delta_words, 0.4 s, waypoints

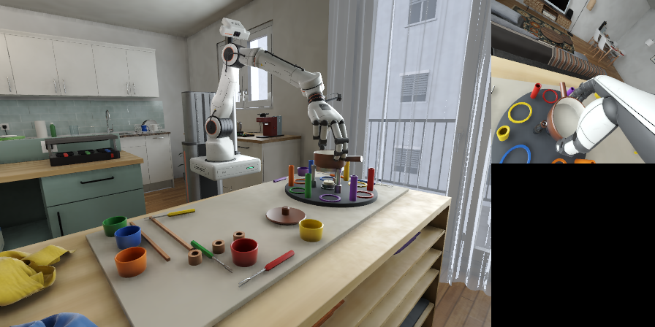R 309 152 905, 1 100 0, 14 0 -99, 110, tips 21 2 177, 34 133 178, 9 133 178, -14 61 79, -31 59 72. Base. Camera 315, -1 20 98, 100 3 0

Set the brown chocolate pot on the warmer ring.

R up 16 tipaway 0 open 22t501487500i499512500m500511500r500496505l500498504 B500500500
